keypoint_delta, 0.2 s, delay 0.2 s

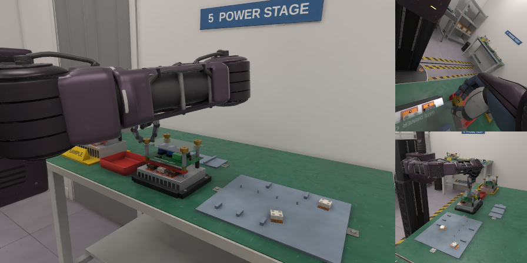R -143 199 710, 0 100 0, -100 0 -6, 19, tips 12 24 105, 20 56 105, 5 55 105, -8 36 47, -18 35 43. Base. Camera 324, 1 24 97, 100 -2 0

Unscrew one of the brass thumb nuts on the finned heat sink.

R502501499492500466509500533t501497500i500501500m500502500r500498502l500499502 B500500500
